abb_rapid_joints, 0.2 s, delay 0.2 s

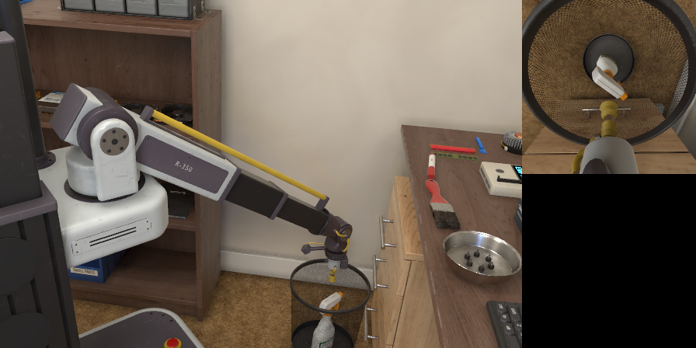R joints 3 55 168 186 0 -55 30, 731 -33 303, 0 0 -100, 54 84 0, 40. Torso joints 476. Camera -267 -952 1393, 53 70 -47, 81 -59 4
MoveAbsJ [2.8,54.9,167.8,185.6,-0.2,-54.8,30.3], vmax, fine, tool0;
g_MoveTo 40.0;
Set_torso [476.1];

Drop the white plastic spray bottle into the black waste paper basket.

MoveAbsJ [2.8,59.7,146.1,163.4,-0.2,-59.7,30.3], vmax, fine, tool0;
